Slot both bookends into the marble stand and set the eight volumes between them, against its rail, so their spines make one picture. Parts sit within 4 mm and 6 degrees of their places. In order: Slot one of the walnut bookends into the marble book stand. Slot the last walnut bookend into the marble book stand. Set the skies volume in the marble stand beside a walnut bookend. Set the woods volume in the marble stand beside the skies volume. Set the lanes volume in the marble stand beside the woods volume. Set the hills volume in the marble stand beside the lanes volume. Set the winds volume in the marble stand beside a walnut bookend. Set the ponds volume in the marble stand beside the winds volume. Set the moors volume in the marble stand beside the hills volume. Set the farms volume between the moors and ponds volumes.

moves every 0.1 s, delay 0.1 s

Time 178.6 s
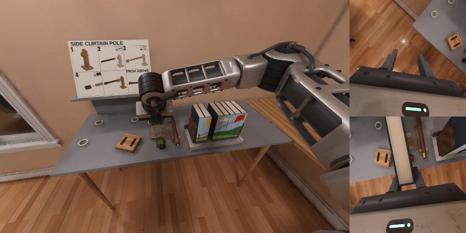C537 R483578344492587549598500517029e558519319 L383565270470587540579500561054e380540182 E483537

R518475505
R527463508
R531459509
R533455511
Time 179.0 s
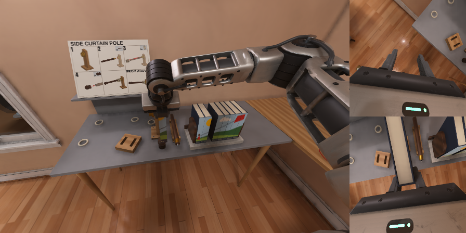C537 R491567346492587549598500517029e569514317 L383565270470587540579500561054e380540182 E483537

R534456511
R538460512
R543468514e535494483
R549480516e539501481
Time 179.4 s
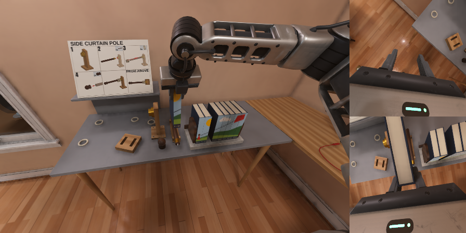C537 R506550351492587549598500518029e584510311 L383566270470587540579499561054e380540182 E483537

R552491516e538509481
R553500517e538512479
R553505517
R552508516
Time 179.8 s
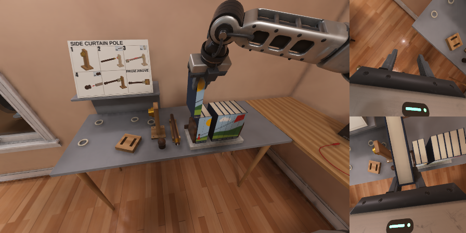C537 R528548359491587549598500518029e600515302 L383565270470587540579499561054e380540182 E483537

R550510515
R542509513
R532506510
R516502505
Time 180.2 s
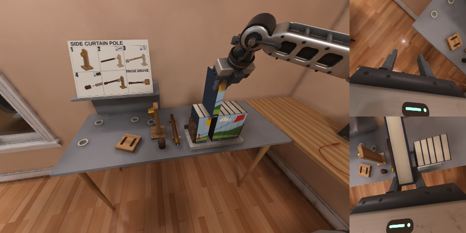C537 R549553365492587549598500517029e609521295 L383565270470587540579500561054e380540182 E483537

R505499501
hold
hold
hold
